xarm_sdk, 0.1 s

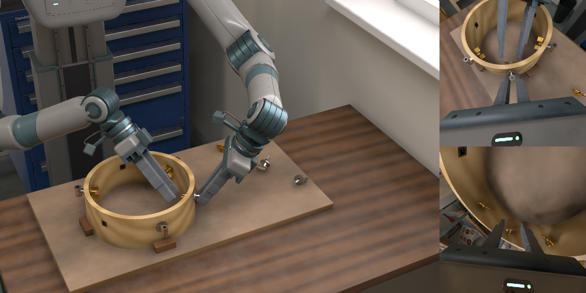R 653 54 79, 55 43 -71, -83 40 -39, 45. L 691 123 78, -23 -47 -85, -90 45 0, 15. Camera 1919 -360 1152, -75 32 -58, 39 92 1
right.set_servo_cartesian([652.9, 54.4, 79.1, -151.2, 35.4, -98.3])
right.set_gripper_position(302)
left.set_servo_cartesian([690.6, 123.4, 78.4, -179.8, -31.9, -116.5])
left.set_gripper_position(99)

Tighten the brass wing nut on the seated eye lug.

right.set_servo_cartesian([657.9, 62.5, 80.2, -147.1, 34.3, -96.2])
left.set_servo_cartesian([689.7, 122.7, 78.2, -180.0, -32.1, -116.6])
left.set_gripper_position(0)
